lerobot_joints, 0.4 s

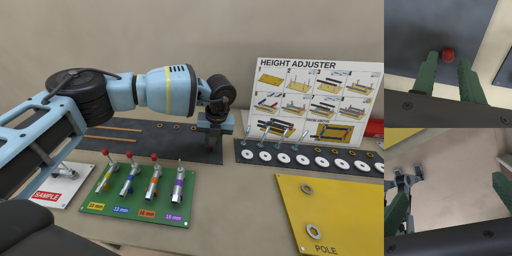R joints 58 124 -10 109 126 -98 10, 322 -500 1098, 0 0 -100, 0 -100 0, 110. L joints 124 17 -98 79 -86 84 -108, 575 68 840, 0 0 -100, 19 -98 0, 27. Torso joints 337. Base. Head 18 43. Camera 216 26 1243, 70 23 -68, 31 -95 0
{"right_j1.pos": 58.3, "right_j2.pos": 124.3, "right_j3.pos": -9.6, "right_j4.pos": 108.7, "right_j5.pos": 125.7, "right_j6.pos": -97.8, "right_j7.pos": 10.3, "right_grip.pos": 100, "left_j1.pos": 124.4, "left_j2.pos": 17.1, "left_j3.pos": -97.6, "left_j4.pos": 78.7, "left_j5.pos": -86.1, "left_j6.pos": 83.9, "left_j7.pos": -107.9, "left_grip.pos": 25, "t1.pos": 337.2, "forward.pos": 0.0, "left.pos": 0.0, "turn_left.pos": 0.0, "pan.pos": 18.2, "tilt.pos": 42.7}

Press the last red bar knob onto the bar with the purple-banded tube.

{"right_j1.pos": 58.3, "right_j2.pos": 124.3, "right_j3.pos": -9.6, "right_j4.pos": 108.7, "right_j5.pos": 125.7, "right_j6.pos": -97.8, "right_j7.pos": 10.3, "right_grip.pos": 100, "left_j1.pos": 123.4, "left_j2.pos": 16.9, "left_j3.pos": -98.0, "left_j4.pos": 78.4, "left_j5.pos": -86.9, "left_j6.pos": 82.9, "left_j7.pos": -107.9, "left_grip.pos": 25, "t1.pos": 337.2, "forward.pos": -0.1, "left.pos": 0.1, "turn_left.pos": 0.0, "pan.pos": 18.1, "tilt.pos": 42.7}
